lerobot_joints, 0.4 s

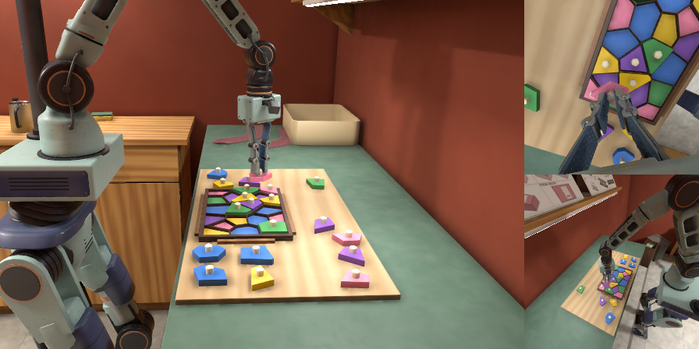R joints -19 26 -2 115 1 39 68, 450 130 112, 1 0 -100, -79 -61 -1, 14. Torso joints 418. Base. Camera 386 -1007 477, 6 94 -32, 100 -6 2
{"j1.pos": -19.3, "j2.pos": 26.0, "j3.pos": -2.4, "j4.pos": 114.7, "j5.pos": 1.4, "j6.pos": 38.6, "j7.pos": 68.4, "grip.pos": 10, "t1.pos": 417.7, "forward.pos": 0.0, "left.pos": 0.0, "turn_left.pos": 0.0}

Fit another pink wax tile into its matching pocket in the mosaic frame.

{"j1.pos": -26.7, "j2.pos": 19.7, "j3.pos": -2.0, "j4.pos": 128.3, "j5.pos": 0.9, "j6.pos": 31.9, "j7.pos": 76.7, "grip.pos": 6, "t1.pos": 417.7, "forward.pos": 0.0, "left.pos": 0.0, "turn_left.pos": 0.0}
